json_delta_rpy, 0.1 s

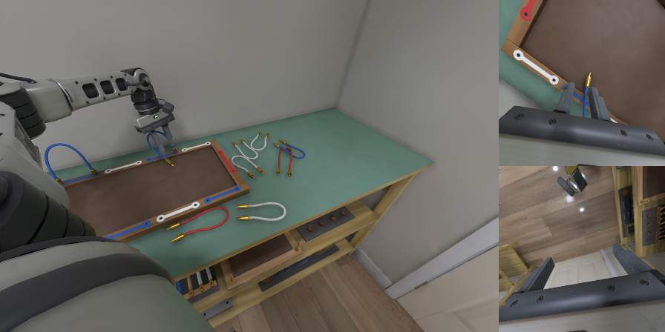R 300 -290 1054, 0 0 -100, 56 83 0, 110. L 374 590 932, 3 -15 -99, -100 3 -3, 28. Base. Head 35 41. Camera 109 49 1301, 61 44 -66, 58 -81 0

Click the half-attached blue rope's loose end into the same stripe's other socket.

{"left": {"position": {"x": -1.6, "y": 2.3, "z": 0.1}, "rotation": {"roll": -3.5, "pitch": 0.3, "yaw": 0.2}}}
